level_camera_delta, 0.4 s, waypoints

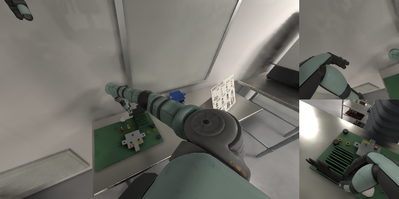R -144 553 529, 25 84 49, 38 38 -84, 15, tips 13 25 105, 18 53 106, 3 54 106. L -255 4 268, 0 100 0, 72 0 -70, 81, tips 13 10 103, 18 -89 104, 3 -90 105. Base. Head -46 41. Camera 692, 0 66 75, 100 0 0

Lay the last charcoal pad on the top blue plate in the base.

R515533504501500501499t500499499i500500500m500500500 L501500501500500500500 B500500500
